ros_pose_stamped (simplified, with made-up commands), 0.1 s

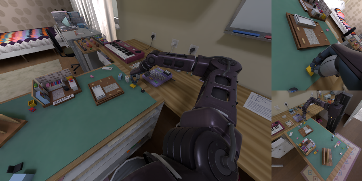R 469 -327 72, -1 1 -100, 86 51 -1, 0, tips 13 36 104, 20 43 105, 5 43 105, -8 33 50, -18 33 45. Base. Head -38 46. Camera 116 -58 461, 54 -42 -72, -62 -79 0
pose: {position: {x: 0.4690, y: -0.3272, z: 0.0717}, orientation: {x: -0.495, y: -0.869, z: -0.001, w: 0.007}}
gripper: {position: 0.0000}
thumb: {thumb_x: 0.0126, thumb_y: 0.0362, thumb_z: 0.1039}
index: {index_x: 0.0199, index_y: 0.0431, index_z: 0.1052}
middle: {middle_x: 0.0052, middle_y: 0.0429, middle_z: 0.1046}
ring: {ring_x: -0.0080, ring_y: 0.0334, ring_z: 0.0504}
little: {little_x: -0.0177, little_y: 0.0329, little_z: 0.0455}
base: {forward: 0.0000, left: 0.0000, turn_left: 0.000}
head: {pan: -0.665, tilt: 0.804}

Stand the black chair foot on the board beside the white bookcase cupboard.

pose: {position: {x: 0.4651, y: -0.3513, z: 0.0704}, orientation: {x: -0.495, y: -0.869, z: -0.001, w: 0.008}}
gripper: {position: 0.0277}
thumb: {thumb_x: 0.0126, thumb_y: 0.0152, thumb_z: 0.1049}
index: {index_x: 0.0220, index_y: 0.0621, index_z: 0.1062}
middle: {middle_x: 0.0052, middle_y: 0.0639, middle_z: 0.1056}
ring: {ring_x: -0.0080, ring_y: 0.0334, ring_z: 0.0525}
little: {little_x: -0.0177, little_y: 0.0329, little_z: 0.0485}
